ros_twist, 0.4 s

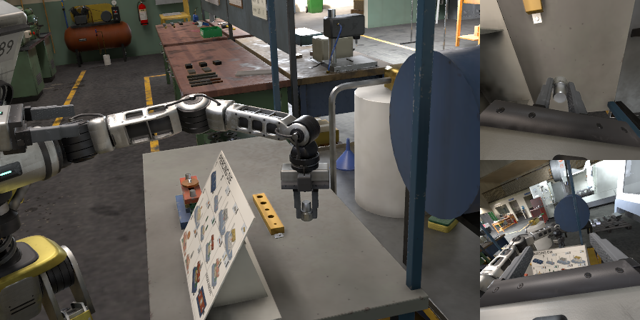R 363 88 475, 38 92 -7, 92 -38 -4, 110. L 484 565 131, 0 0 -100, 79 61 0, 28. Base. Camera 1195 -245 703, -70 61 -37, 68 73 -9

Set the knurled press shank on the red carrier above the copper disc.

right_twist: {linear: {x: 0.000, y: 0.001, z: 0.001}, angular: {x: 0.00, y: 0.00, z: 0.00}}
right_gripper: {position: 0.110}
left_twist: {linear: {x: -0.001, y: 0.001, z: 0.000}, angular: {x: 0.00, y: 0.00, z: 0.00}}
left_gripper: {position: 0.018}
cmd_vel: {linear: {x: -0.239, y: -0.024}, angular: {z: 0.493}}
